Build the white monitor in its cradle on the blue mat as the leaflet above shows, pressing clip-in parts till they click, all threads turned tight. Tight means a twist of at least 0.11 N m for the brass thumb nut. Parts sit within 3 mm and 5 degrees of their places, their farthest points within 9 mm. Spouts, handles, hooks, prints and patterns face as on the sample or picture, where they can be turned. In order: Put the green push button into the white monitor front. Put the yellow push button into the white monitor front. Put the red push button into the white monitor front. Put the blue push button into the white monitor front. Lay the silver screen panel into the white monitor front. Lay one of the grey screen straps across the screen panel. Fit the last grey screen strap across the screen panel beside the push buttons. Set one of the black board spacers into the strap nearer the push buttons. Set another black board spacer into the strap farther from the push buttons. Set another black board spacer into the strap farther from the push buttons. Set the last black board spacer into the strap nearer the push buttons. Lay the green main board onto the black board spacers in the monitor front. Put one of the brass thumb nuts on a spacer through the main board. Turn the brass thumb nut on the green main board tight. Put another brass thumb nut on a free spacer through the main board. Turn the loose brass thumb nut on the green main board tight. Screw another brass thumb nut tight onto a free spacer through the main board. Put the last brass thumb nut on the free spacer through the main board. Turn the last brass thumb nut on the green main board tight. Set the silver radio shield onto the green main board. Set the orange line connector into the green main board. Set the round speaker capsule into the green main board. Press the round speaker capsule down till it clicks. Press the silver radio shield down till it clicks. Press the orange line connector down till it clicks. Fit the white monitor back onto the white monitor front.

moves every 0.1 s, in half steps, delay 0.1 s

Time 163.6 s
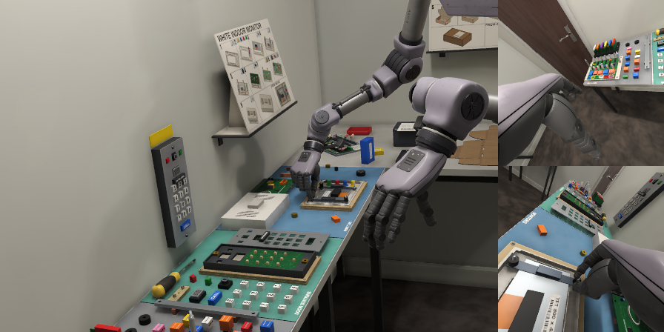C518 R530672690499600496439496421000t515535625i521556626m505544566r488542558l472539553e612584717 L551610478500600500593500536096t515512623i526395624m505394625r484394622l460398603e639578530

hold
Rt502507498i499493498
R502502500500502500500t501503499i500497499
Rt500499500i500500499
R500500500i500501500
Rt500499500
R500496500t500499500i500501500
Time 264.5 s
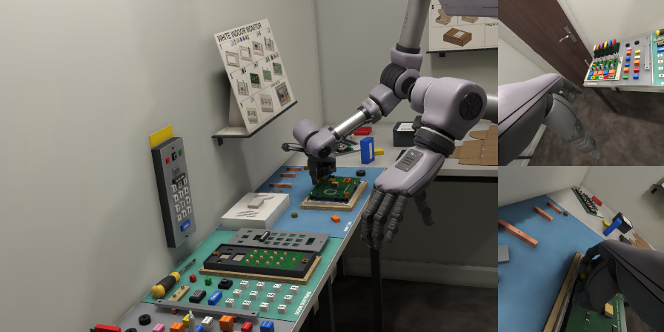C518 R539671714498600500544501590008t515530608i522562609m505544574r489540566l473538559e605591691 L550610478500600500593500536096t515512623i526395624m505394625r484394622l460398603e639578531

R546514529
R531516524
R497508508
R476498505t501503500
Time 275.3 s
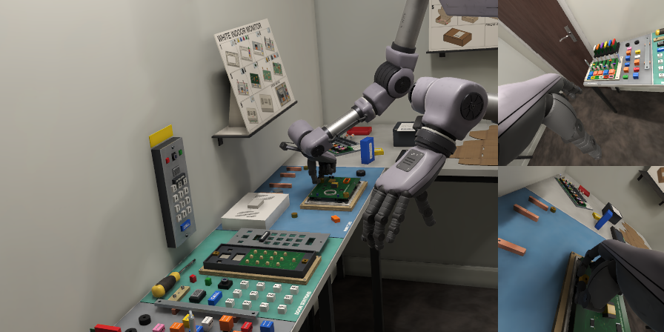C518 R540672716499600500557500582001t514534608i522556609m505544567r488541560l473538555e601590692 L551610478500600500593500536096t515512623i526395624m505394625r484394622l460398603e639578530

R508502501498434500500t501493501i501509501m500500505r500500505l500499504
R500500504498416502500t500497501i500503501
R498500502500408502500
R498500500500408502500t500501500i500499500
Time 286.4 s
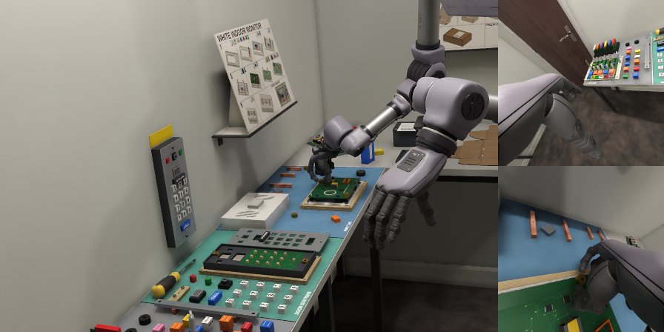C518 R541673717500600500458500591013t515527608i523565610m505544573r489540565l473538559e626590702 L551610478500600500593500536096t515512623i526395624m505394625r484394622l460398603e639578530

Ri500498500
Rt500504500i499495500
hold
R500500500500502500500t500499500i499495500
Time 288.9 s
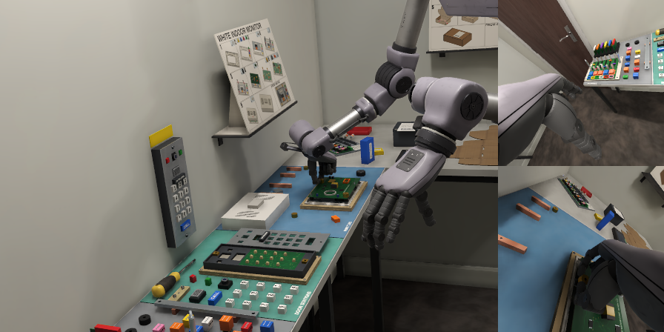C518 R540673716500600500551500586004t514531608i522557610m505544564r488541558l473538552e603590693 L551610478500600500593500536096t515512623i526395624m505394625r484394622l460398603e639578530

R506502501500416500500t500497500i501503499
R504502503500408500500t501495500i501508500m500499503r500500502l500500502
R500500502500406502500t501495501i501508500m500500506r500499505l500499504
R498498502500418502500i500504500m500499507r500499506l500499505
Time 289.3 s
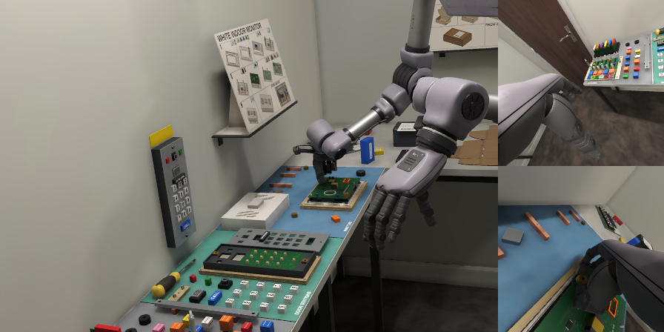C518 R542673717501600500495500600011t514527608i522563609m505544566r488541559l473538554e619591698 L551610478500600500593500536096t515512623i526395624m505394625r484394622l460398603e639578530

R498498500500436502500t501501500m500500506r500500505l500500504
R498498500500462502500t501502500i500499500m500500504r500500503l500500503
Rr500500502
Rt500502500
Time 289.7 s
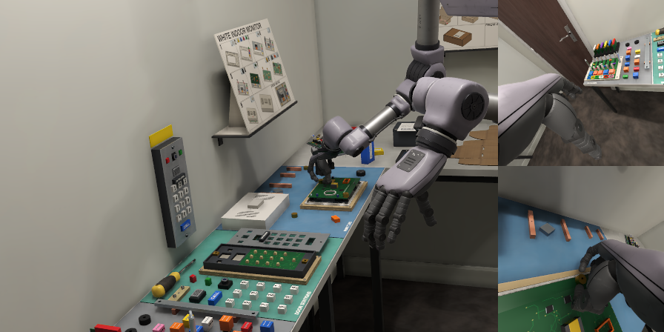C518 R541673717500600500458500591013t515526608i523565609m505543573r489540565l473538559e626590702 L551610478500600500593500536096t515512623i526395624m505394625r484394622l460398603e639578530

Rm500500501r500500501
Rt500501500i500499500
Rt500504500i499496500
Rt500504500
R500500500500502500500t500499500i499495500
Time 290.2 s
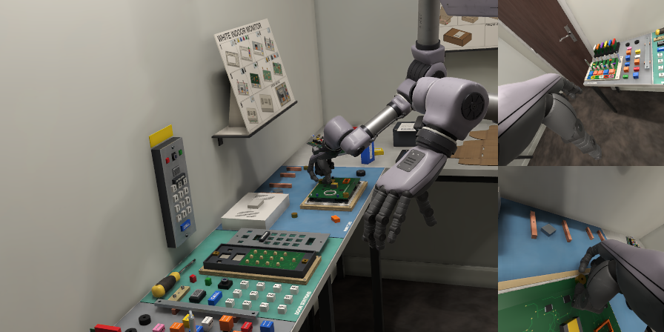C518 R541673717500600500458500591009t515529608i522562609m505543574r489540566l473538559e626590702 L551610478500600500593500536096t515512623i526395624m505394625r484394622l460398603e639578530

R500500500500506500500t500498500i499495500
R500500500500516500500
R500500498500530500500t500501500i500499500
R500502498500548500500t501506498i500497498m500500499r500500499
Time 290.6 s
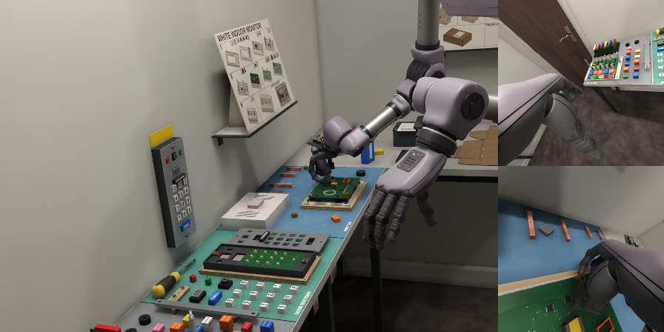C518 R541673717500600500465500594007t515528608i522557610m505543574r489540566l473538559e623591700 L551610478500600500593500536096t515512623i526395624m505394625r484394622l460398603e639578531

R502502498500562500500t501511496i499492495m500500497r500500497l500500498
R500500498500568498500t501511496i499491495
R502500498500570498500t502512495i499489493m500500497r500500497l500500497
R502500498500570498500t503506497i500493496m500500497r500500497
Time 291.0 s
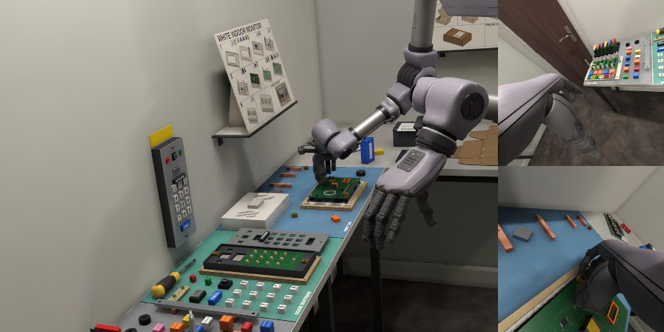C518 R541673717500600500511500599004t514531608i522557609m505543571r489540563l473538557e612591694 L551610478500600500593500536096t515512623i526395624m505394625r484394622l460398603e639578531

R504500498500568498500t503506498m500500497l500500498
R504500498500558498500t504507497i500492495m500500497r500500497l500500498
R506500497500544498500t503509497i499490494m500500497l500500498
R507500495500526498500t502510496i499489493m500500497r500501497l500501498
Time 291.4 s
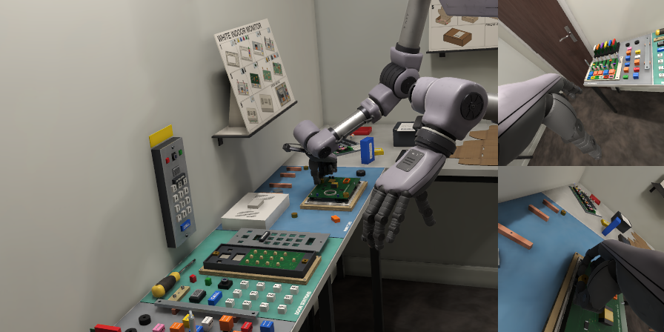C518 R541673717500600500554500584003t515532607i522557609m505544568r489540560l473538555e600590692 L551610478500600500593500536096t515512623i526395624m505394625r484394622l460398603e639578531

R507502495t503512495i499488492m500500497l500501498
Rt504514493i499486490m500500497r500501498l500501498
Rt504515493m500501498r500501499
Rt503511495i499489493
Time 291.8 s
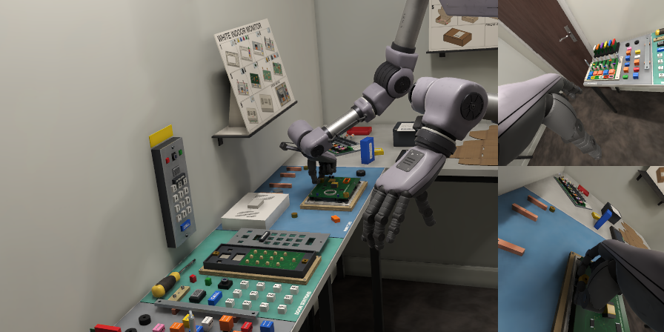C518 R540672717500600500560500580002t514533608i522556609m505544563r488541557l473539552e599589692 L551610478500600500593500536096t515512623i526395624m505394625r484394622l460398603e639578530

R507504495498496500500t501504499i500496498m500500501
R507504495498492500500t500499500i500501500r500499501l500500501
R508504497500474500500
R508504497500454500500t500498500i500501500
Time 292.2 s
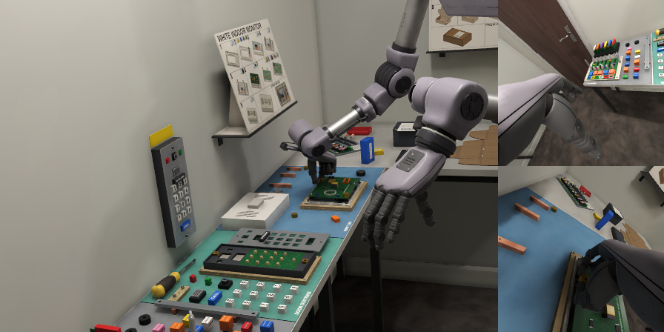C518 R541673716500600500554500584004t514532608i522558610m505544564r488541557l473539553e601590692 L551610478500600500593500536096t515512623i526395624m505394625r484394622l460398603e639578530

R506502499500426500500t500498500i500501500
R504502502500406500500t499497500i500503500
R502502502500394502500t500494500i501508500m500499503r500500502l500499502
R498500502500396502500i501506500m500500506r500499505l500499504
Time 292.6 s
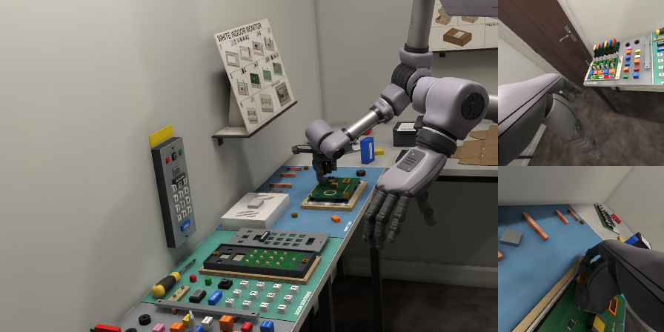C518 R541673716500600500495500600010t514528608i522561609m505544565r488541558l473538553e617591696 L551610478500600500593500536096t515512623i526395624m505394625r484394622l460398603e639578530

R498498502500410502500t501497500m500500506r500499506l500499505
R498498500500430502500t501501500m500500506r500500505l500500504
R498498500500460502500t501503500m500500504r500500503
Rr500500502
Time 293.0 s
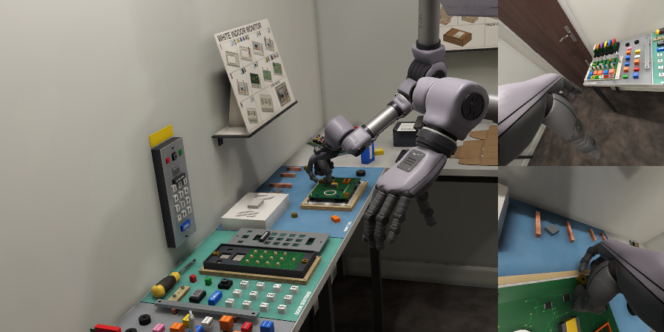C518 R541673717500600500448500585013t515526608i523565609m505543573r489540564l473538558e627589703 L551610478500600500593500536096t515512623i526395624m505394625r484394622l460398603e639578530

Rl500500501
Rm500500501
Rr500500501
R502500500
R504502502
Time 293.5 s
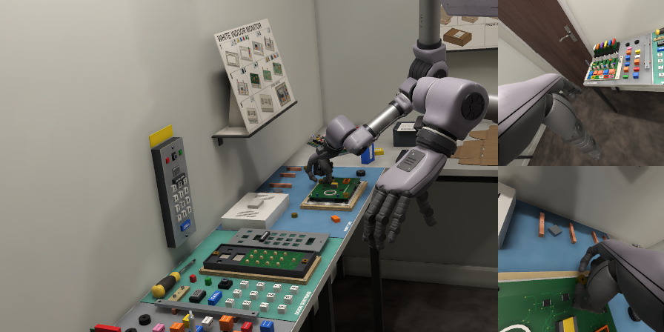C518 R541673717500600500447500585011t515528608i523565609m505543574r489540566l473538559e628589704 L551610478500600500593500536096t515512623i526395624m505394625r484394622l460398603e639578530

R504502502
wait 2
Rt500501500i500498500
Rt500504500i499495500
R500500500500502500500
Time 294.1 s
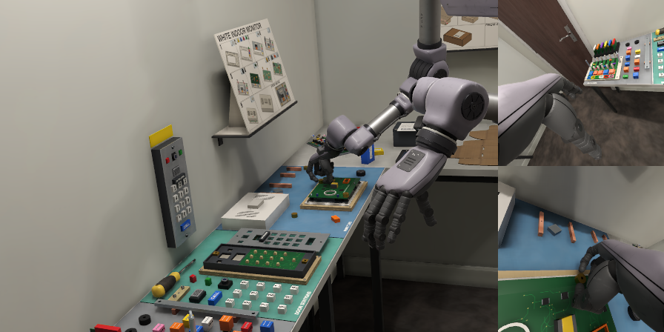C518 R542673717500600500447500585010t515528608i522564609m505543574r489540566l473538559e628589704 L551610478500600500593500536096t515512623i526395624m505394625r484394622l460398603e639578530

R500500500500504500500t500499500i499495500
R500500500500512500500i499495500
R502500500500524500500i499495500
R502500498500540500500t501506498i500495497m500500499r500500499l500500499
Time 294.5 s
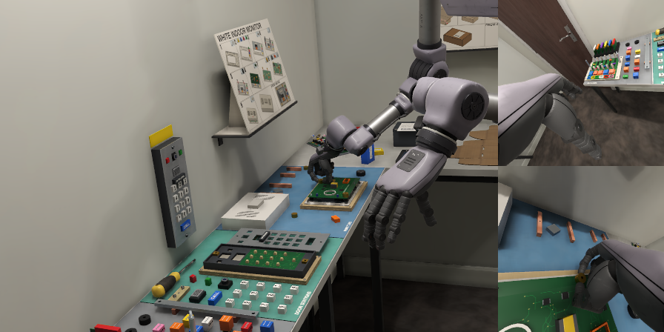C518 R542673717500600500453500588008t515528608i522558610m505543574r489540566l473538559e627590702 L551610478500600500593500536096t515512623i526395624m505394625r484394622l460398603e639578530

R502500498500552498500t501512496i499491494m500500497r500500497l500500497
R502500498500556498500t502516494i499488491
R502500498500554500500t502509497i500492495m500500497r500500497
R502500498500546500500t503506498i499494496m500500497r500500497l500500498
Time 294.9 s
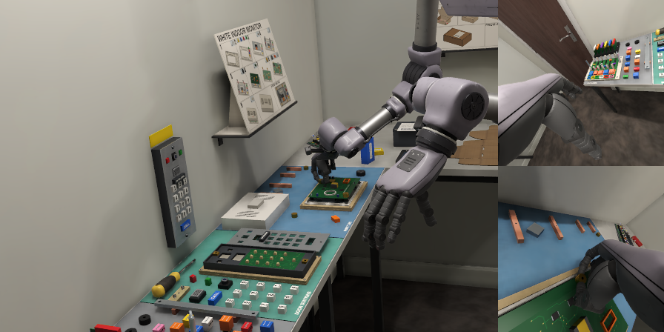C518 R542673717500600500488500599004t513531607i522557609m505543572r489540564l473538557e618591697 L551610478500600500593500536096t515512623i526395624m505394625r484394622l460398603e639578531

R504500500500536498500t505508497i500492495m500500497r500500497l500500498
R504500500500520498500t505509496i499490494m500500497r500500497l500500498
Rt505511495i499488492m500500497r500501497l500501498
Rt504513494i499487491m500500497l500501498
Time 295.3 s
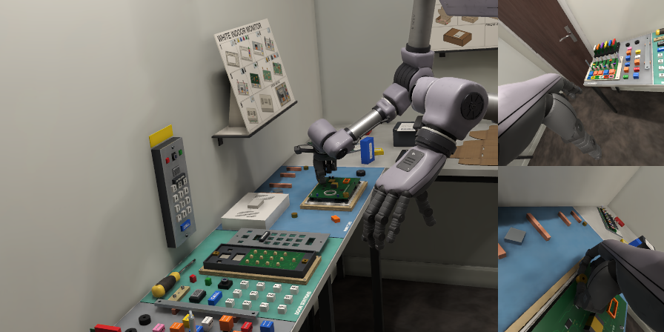C518 R541673717500600500510500600004t514531608i522558610m505543568r489540560l473538554e614591695 L551610478500600500593500536096t515512623i526395624m505394625r484394622l460398603e639578530

Rt504515493i499485490m500500497r500501498l500501498
R504500500500504500500t504516492i499485489m500500497r500501498l500501498
R504500500500524500500t504518492i498482489m500501498
R504502500500544498500r500501499l500501499
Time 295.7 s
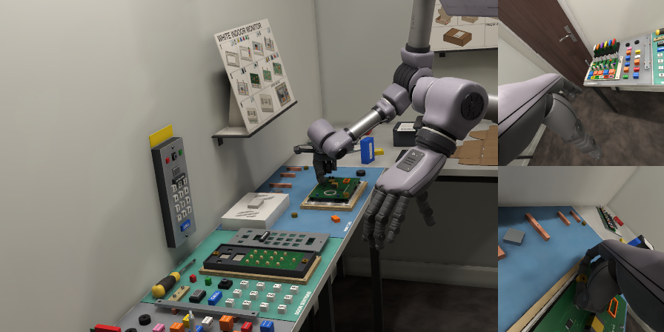C518 R541673717499600500513500599004t514532608i522558610m505544564r488541557l472539552e612591695 L551610478500600500593500536096t515512623i526395624m505394625r484394622l460398603e639578530

R506502499500546498500
R508502497500540498500
R508502497500522500500t508518491m500501499r500501499
hold
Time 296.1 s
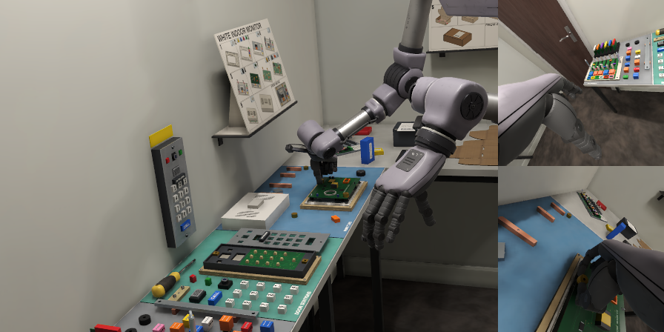C518 R541673717500600501542500591003t511532608i522557610m505544563r488542556l472540551e605591693 L551610478500600500593500536096t515512623i526395624m505394625r484394622l460398603e639578530

R510502497498502498500
hold
hold
R508504497498498500500t506514494i499487492
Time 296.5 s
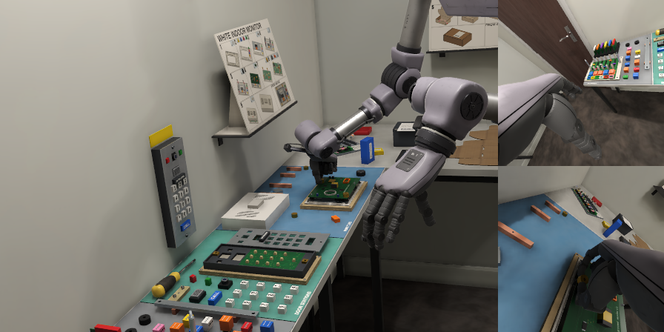C518 R541673717500600500544500590004t512532608i522557610m505545562r488543555l472540551e605590693 L551610478500600500593500536096t515512623i526395624m505394625r484394622l460398603e639578530

R508504497498494500500t502505498i500495497
R510502499500480500500t500499500i500501500
R510502499500462498500
R506504501498440498500t500499500i500501500
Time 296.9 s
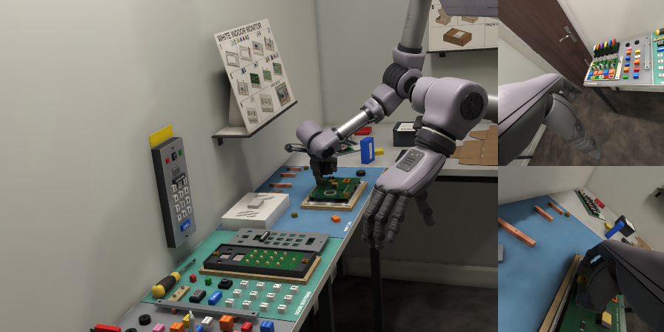C518 R541673716500600501534500594005t512531608i522558610m505545562r488543555l472540551e609591694 L551610478500600500593500536096t515512623i526395624m505394625r484394622l460398603e639578530

R502502502498422500500i500501500
R502502502500412502500t499498499i500503500
R502502502500412502500t501495500i501508500m500499503r500499503l500499502
R498500502500424502500t503494501i501509500m500498507r500498506l500498505
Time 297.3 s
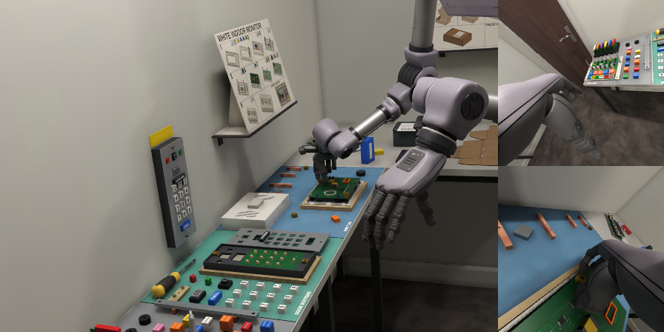C518 R542673717500600500480500598008t512529608i522559610m505545562r488543556l472540551e623591700 L551610478500600500593500536096t515512623i526395624m505394625r484394622l460398603e639578530

R498500502500440502500t504496501i501508500m500498507r500498507l501498506
R498500500498466502500i500501500m500499507r500498506l500499505
Ri500498500m500500505r500499504l500500503
R500500498500498500500t501500500r500500503l500500502
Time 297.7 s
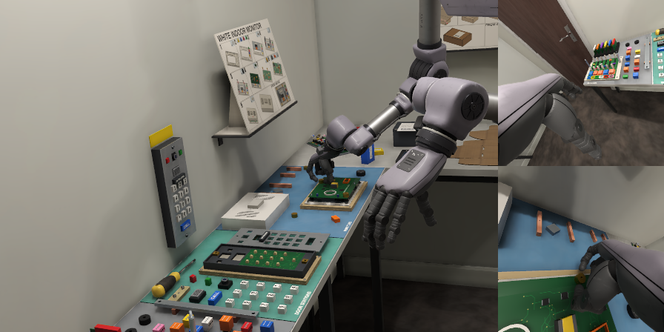C518 R542673717500600500447500585015t516525608i523567610m505543571r489540564l473538558e628589704 L551610478500600500593500536096t515512623i526395624m505394625r484394622l460398603e639578530

Rm500501502r500500502
Ri500499500
Rt500501500i500498500m500500501
Rt499505500i499495500
Ri499495500
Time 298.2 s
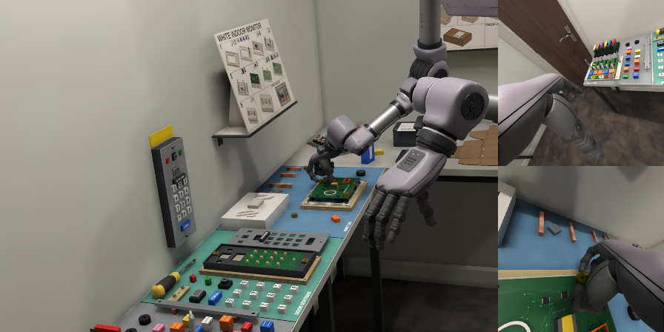C518 R542673717500600500447500585013t516526608i522564610m505544574r489540566l473538559e628589704 L551610478500600500593500536096t515512623i526395624m505394625r484394622l460398603e639578530

R500500500500502500500t499504500i499495500
R500500500500506500500t500503500i500495500
R500500500500514500500t500498500i499495500
R502500500500526500500t501501499i500496498
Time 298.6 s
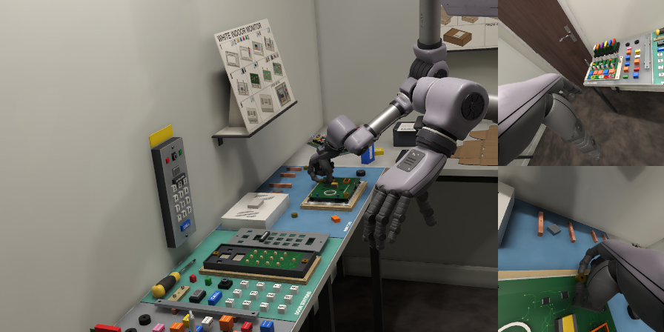C518 R542673717500600500450500586006t515530609i522559610m505543574r489540566l473538559e628589703 L551610478500600500593500536096t515512623i526395624m505394625r484394622l460398603e639578530

R502502500500540500500t501509496i499491494m500500497r500500498l500500498
R504502498500552500500t502517492i499485489r500500497
R504500498500558498500t503517492i499484488m500500497l500500497
R504500500500558498500t504516493i499484490m500500497r500500497
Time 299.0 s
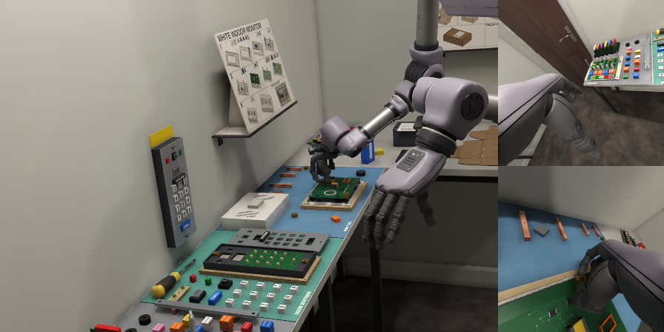C518 R541673717499600500479500598004t513531607i522557609m505544572r489540564l473538557e620591698 L551610478500600500593500536096t515512623i526395624m505394625r484394622l460398603e639578531

R504500500500560498500t506517493m500500497r500500497l500500498
R506500499500558498500t507518492i499483489m500500497l500500498
R506500497500548498500t507516493i499484490m500500497r500500497l500500498
R506502497500538498500t507518491i499482488m500500497l500501498
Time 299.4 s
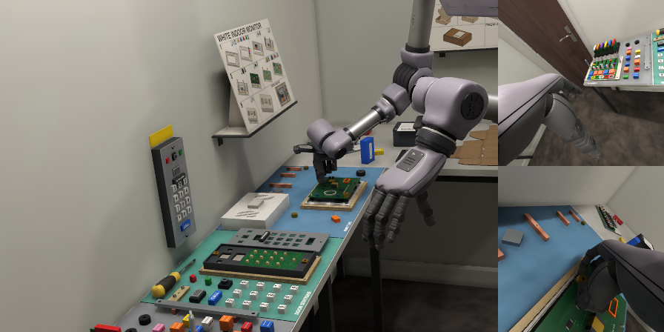C518 R541673717500600500521500598003t512532608i522557610m505544568r489540560l473538555e611591694 L551610478500600500593500536096t515512623i526395624m505394625r484394622l460398603e639578531

R504502498500522498500m500500497r500501497l500501498
R506502499500508500500m500500497l500501498
Rt508517491r500501498l500501498
hold
